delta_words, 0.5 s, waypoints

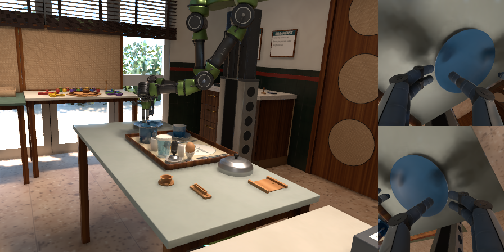R -244 377 1959, 0 97 -25, -1 25 97, 28, tips 0 -24 146, 12 22 147, -12 22 147. L -244 386 1779, 0 97 25, -1 -25 97, 28, tips 0 23 145, 12 -22 146, -12 -22 146. Base. Camera 448, 1 23 97, 100 -5 0

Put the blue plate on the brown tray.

R left 2 down 45 away 1 tipaway 0 open 1t500500500i500500501m500500500 L down 36 near 1 tipaway 0 open 1t500500500i500500500m500500500 B500500500
